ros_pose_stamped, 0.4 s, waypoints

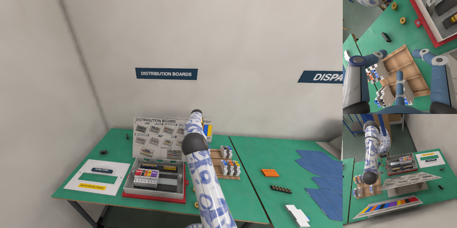R 524 12 135, -52 -13 -85, 76 39 -52, 64, tips 0 -40 147, 34 20 146, -35 20 147. Base. Camera 30 158 720, 86 6 -51, 7 -100 0
pose: {position: {x: 0.5241, y: 0.0118, z: 0.1350}, orientation: {x: -0.516, y: -0.811, z: 0.203, w: 0.189}}
gripper: {position: 0.0640}
thumb: {thumb_x: 0.0000, thumb_y: -0.0400, thumb_z: 0.1466}
index: {index_x: 0.0345, index_y: 0.0195, index_z: 0.1464}
middle: {middle_x: -0.0350, middle_y: 0.0201, middle_z: 0.1467}
base: {forward: 0.0000, left: 0.0000, turn_left: 0.000}

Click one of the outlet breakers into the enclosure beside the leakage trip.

pose: {position: {x: 0.5703, y: -0.0497, z: 0.1300}, orientation: {x: -0.279, y: -0.919, z: 0.261, w: 0.097}}
gripper: {position: 0.0642}
thumb: {thumb_x: 0.0000, thumb_y: -0.0401, thumb_z: 0.1458}
index: {index_x: 0.0349, index_y: 0.0194, index_z: 0.1465}
middle: {middle_x: -0.0350, middle_y: 0.0195, middle_z: 0.1466}
